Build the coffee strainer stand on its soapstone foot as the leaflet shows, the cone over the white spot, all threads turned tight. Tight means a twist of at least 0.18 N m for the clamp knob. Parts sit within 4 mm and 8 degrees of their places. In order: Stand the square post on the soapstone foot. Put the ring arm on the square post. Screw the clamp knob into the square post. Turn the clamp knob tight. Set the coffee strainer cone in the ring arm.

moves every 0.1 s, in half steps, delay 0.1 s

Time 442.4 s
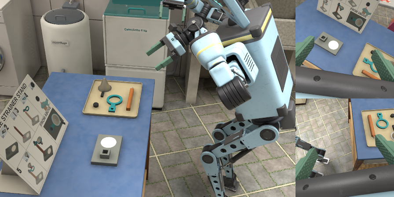C537 R540688680492560420401486499110e595705753 L511674551421556476471500596110e583674499

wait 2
B500503501
B501507503
B501510505
B502512506
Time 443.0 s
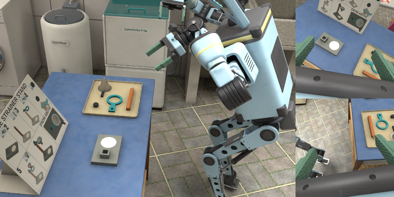C537 R539688678493560420401486498110e594705752 L511674548421556476471500596110e583674497

B502515508
B502518509
B503521510
B503523511
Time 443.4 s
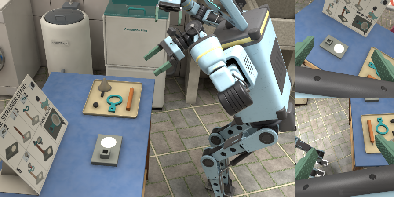C537 R534688670495560420401486496110e588705745 L509674539421556474468500595110e583674491

B503525513
B503528514
B504530515
B504532516
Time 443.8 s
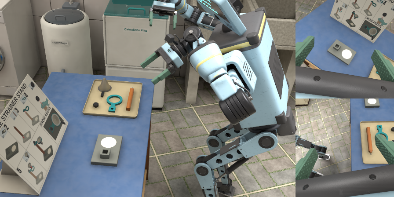C537 R526688655498560420401486492110e577705733 L507674524422556471465500594110e582674479

B504534516
B504535517
B504536518
B504537519
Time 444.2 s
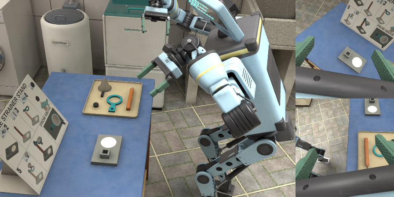C537 R517688636502560420402486487110e564705717 L504674504424556467460500592110e582674463

B505539519
B505539519
B505539519
B504539519
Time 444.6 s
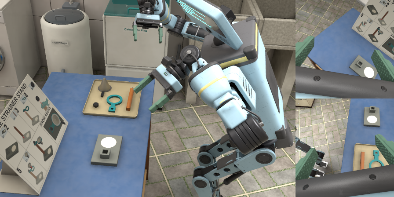C537 R508688614507560420403486481110e551705698 L503674482426556462455500589110e583674446

B504540519
B504539519
B505538519
B505537519
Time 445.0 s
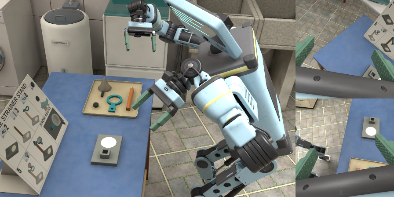C537 R500688591511560421404486476110e538705678 L503674459428556458449500586110e585674428

B504536518
B504535517
B504533516
B504531515
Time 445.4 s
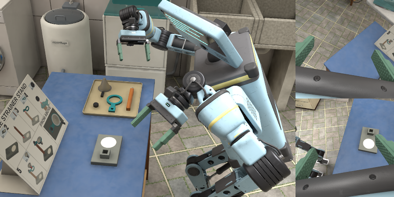C537 R494688570516560422406486470110e527705658 L504674438431556454445500583110e588674411

B503530515
B503527514
B503525512
B503522511
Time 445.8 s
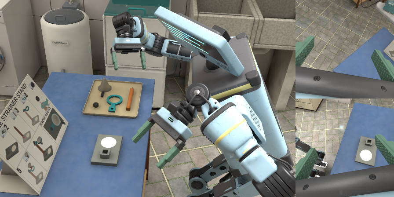C537 R490688553519560422407486466110e519705642 L506674421433556451441500581110e591674398

B503520510
B502518509
B502515507
B501511505
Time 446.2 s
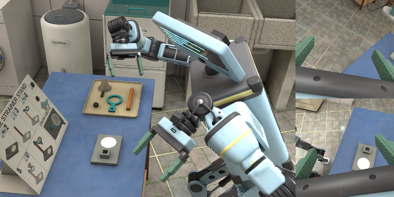C537 R488688541521560423408486464110e514705630 L507674410434556449439500579110e593674388

B501508504
B501505503
hold
hold
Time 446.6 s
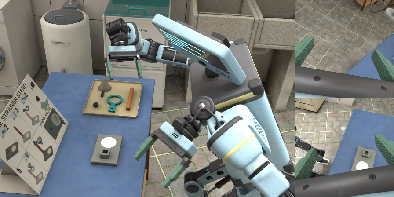C537 R487688537522560423408486463110e512705625 L508674406435556449438500579110e594674384

hold
hold
hold
R500508508500508492500
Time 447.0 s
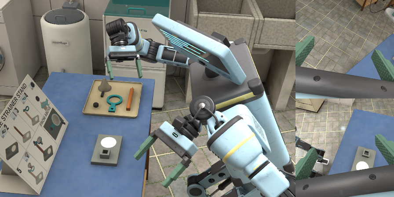C537 R487688537522560423408486463110e512705625 L508674406435556449438500579110e594674385

R500516518502518482500
R500520525502524476500
R500520527502526474460
R500522529502526474460
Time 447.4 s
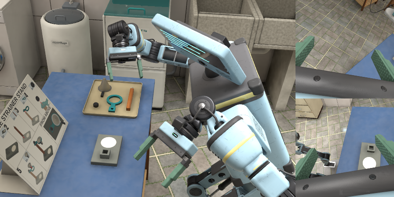C537 R487691541519558421403500476110e514707630 L508674406435556449438500579110e594674384

R500524529502526474460
R500524529502526474460
R500522529502526472462
R500522529500526471500
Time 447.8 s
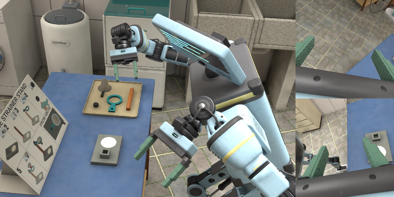C537 R487696548515556418402520496059e520711638 L508674406435556449438500579110e594674384

R500522529500526473500
R499524531502526474500
R499524531502526474500
R499524531502528472500
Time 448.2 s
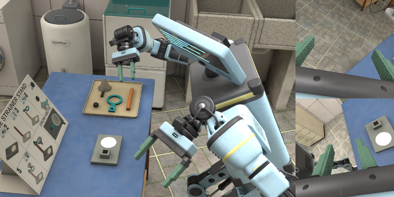C537 R487701554509554416409540516042e527713645 L508674406435556449438500579110e594674384

R500522529502528472500
R500522529502526474500
R499524531502526474500
R499524531502526474500
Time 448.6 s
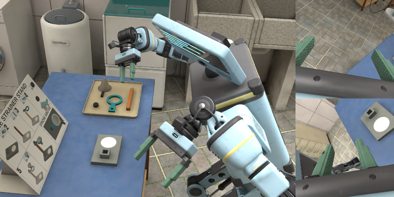C537 R487707561502554416427559536042e536714653 L508674406435556449438500579110e594674384

R499524531502526472500
R499522531502526472500
R499522531502526474500
R499524531502526474500
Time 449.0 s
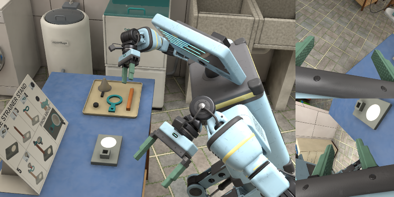C537 R487712568496556417450571550042e543713659 L508674406435556449438500579110e594674384

R499524531502528474500
R501524531502528472500
R501524531502526472500
R499524531502526474500
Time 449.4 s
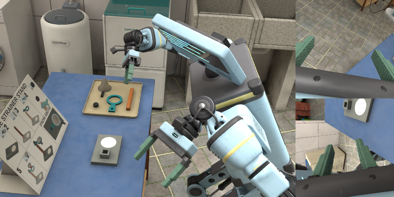C537 R487717574492558419473577558042e548712662 L508674406435556449438500579110e594674384

R499524531502526474500
R501524531502526472500
R501524531502526472500
R499524531502528474500
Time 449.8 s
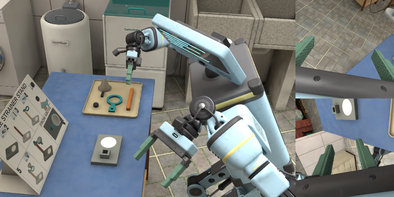C537 R487722581488561422502579561042e554711665 L508674406435556449438500579110e594674384

R499526533502528474500
R501526531502526474500
R501524531502526474500
R501524531502526472500
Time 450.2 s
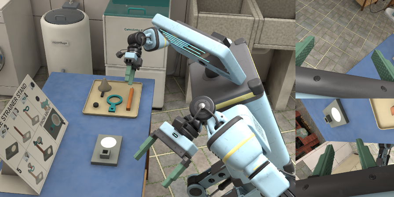C537 R487728588485565426530575559042e559709667 L508674406435556449438500579110e594674384

R501526531502526472500
R501526531502526474500
R501526533502528474500
R501526531502528472500
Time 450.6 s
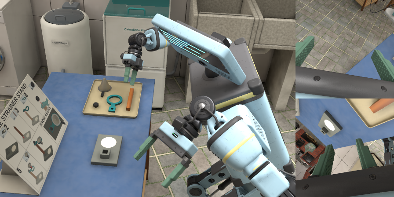C537 R487734596484570430560563550042e564708669 L508674406435556449438500579110e594674384

R501526529502526472500
R501526529502526474500
R501526529502526474500
R501526529502526472500
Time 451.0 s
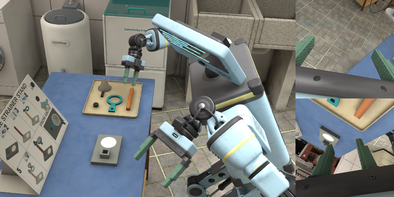C537 R488739601485574434578550538042e566707669 L508674406435556449438500579110e594674384

R501528529502528472500
R501528529502528474500
R503528530502526474500
R502528527502526474500
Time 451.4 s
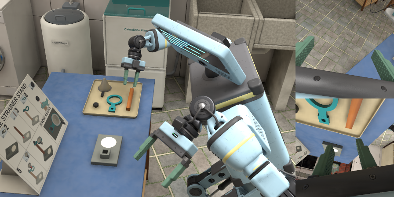C537 R488746609488578438594529519042e567707670 L508674406435556449438500579110e594674384

R502530525502526472500
R503532523502526472500e494498499
R502534519502526474500
R501528515503524478500
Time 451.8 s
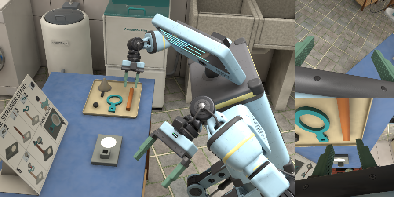C537 R489752613492581441599511502042e566707669 L508674406435556449438500579110e594674384

R502524509502518482500
R501514504500510490500
hold
hold
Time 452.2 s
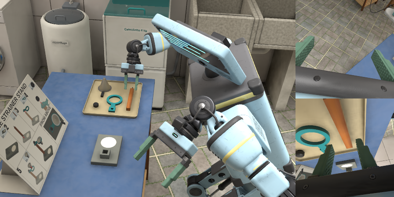C537 R489756615495582443600500490042e566708669 L508674406435556449438500579110e594674384

hold
R499518494500498500500
R498538489
R500548492500498498500
R501546496
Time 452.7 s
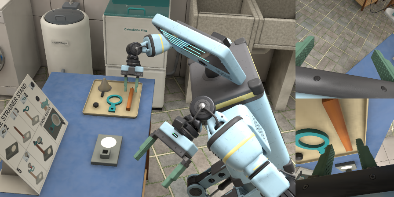C537 R489760614495582443600500491042e565710669 L508674406435556449438500579110e594674384

R500536498
R500526500
R500514500
hold
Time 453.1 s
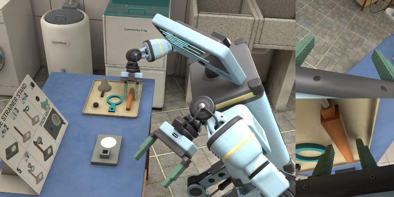C537 R489768613496582443600499492042e564712668 L508674406435556449438500579110e594674384

hold
R500500500500500500460
R500500500500500500460
R500500500500500500465
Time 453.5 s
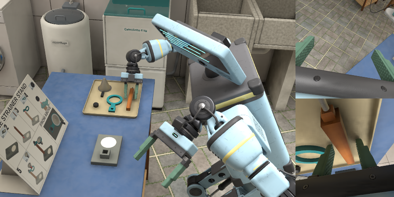C537 R489769613496582443600499492035e564712668 L508674406435556449438500579110e594674384

hold
hold
hold
R500474500
R500448500500498502500
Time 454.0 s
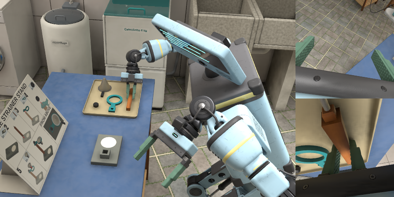C537 R489769613496582443600499492019e564712668 L508674406435556449438500579110e594674384

R499444496502490511500
R500456492502482519500
R499464485501476523500
R499466477502472527500
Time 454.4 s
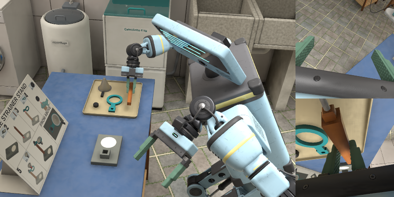C537 R489758612494582443600506499019e565709669 L508674406435556449438500578110e594674384

R500470471502472527500
R501472467502474527500
R501476467502474527500
R502478466502472527500
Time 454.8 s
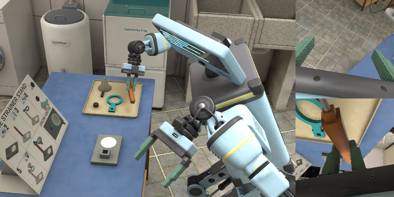C537 R489752606489581443595526519019e566708669 L508674406435556449438500578110e594674384

R500478463500474527500
R500480463500474527500
R501482461502472527500
R501484461502474525500e490496498
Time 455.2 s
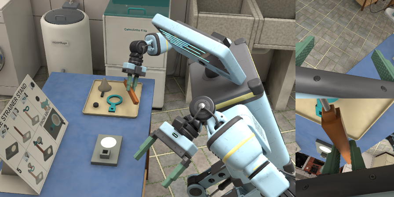C537 R489747599484579441581544538019e565709669 L508674406435556449438500578110e594674384

R501482461502474527500
R501484461502472527500
R501486461502474527500
R501486461502474527500
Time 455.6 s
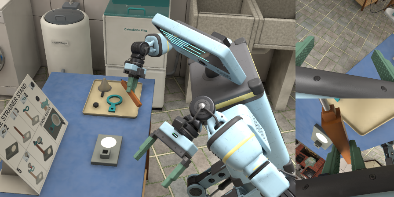C537 R489743590481577439561558554019e562709668 L508674406435556449438500578110e594674384

R501486461502474527500
R501486459502472527500
R501488459500474525500
R501488459500474527500
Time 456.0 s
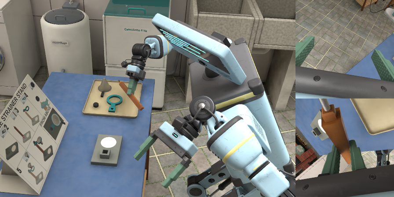C537 R489740581478574436535567565019e559710667 L508674406435556449438500579110e594674384

R501488461502474527500
R499488459502472527500
R499488459502472527500
R499490459502474527500
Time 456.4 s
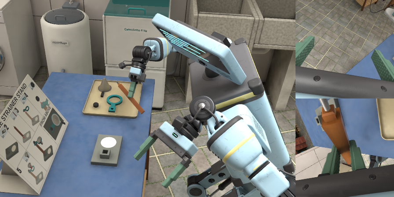C537 R490738572478570432507571570019e554713664 L508674406435556449438500578110e594674384

R501490459502474527500
R501490459502474527500
R499490459502474527500
R499490459502474527500e473508483
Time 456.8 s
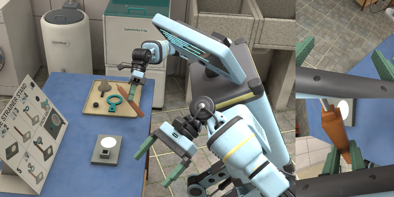C537 R490736563478566428478568570019e549716661 L508674406435556449438500578110e594674384

R499492459502474527500e473506483
R499492459502474525500e472508481
R497492458502472525500e470510479
R497494458502472527500
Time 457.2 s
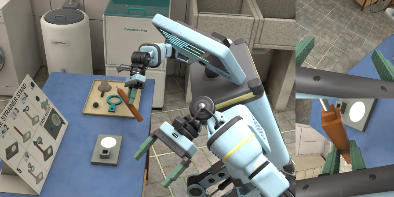C537 R489734554479563425451560564019e543717657 L508674406435556449438500578110e594674384

R497494458502474527500
R497494460500474527500
R497494460500474527500
R495496460502474527500
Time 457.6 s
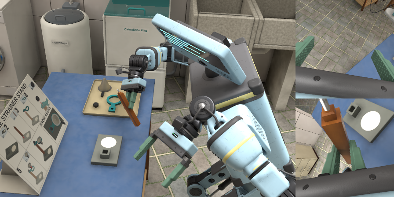C537 R489733545483560422428546552019e536720652 L508674406435556449438500578110e594674384

R495496460502474527500
R495496458502472527500
R491498459502474527500
R491500461502474527500
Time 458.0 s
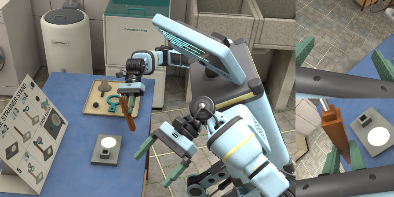C537 R487732535488558420409527533019e528723643 L508674406435556449438500578110e594674384

R488500462502474527500
R486502464502474525500
R484504470501478523500
R487504476502482519500
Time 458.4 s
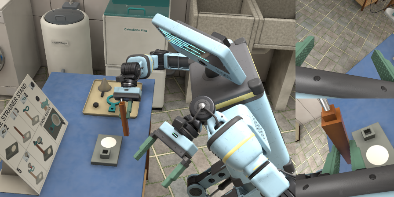C537 R484732527493557418401508514019e523724636 L508674406435556449438500578110e594674384

R493502488502490511500
hold
hold
hold
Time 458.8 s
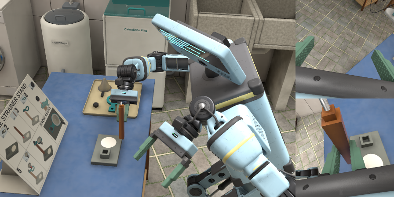C537 R483733524494558418400501508019e521724634 L508674406435556449438500578110e594674384

hold
R485502484
R470504470
R462504462
R460504462
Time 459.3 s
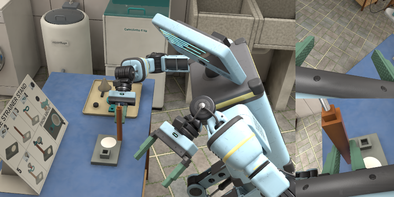C537 R480733521494558418400501508019e519725630 L508674406435556449438500578110e594674384

R460504460
R460504460
R463504463500500500500
R466506468500498500504
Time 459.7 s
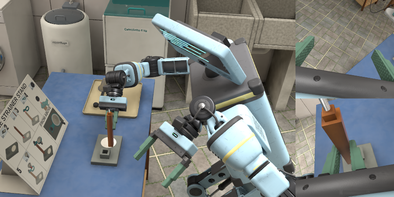C537 R471734513494558418400501508019e514724620 L508674406435556449438500578110e594674384

R480512481
R493518494
R500520502
R501520502
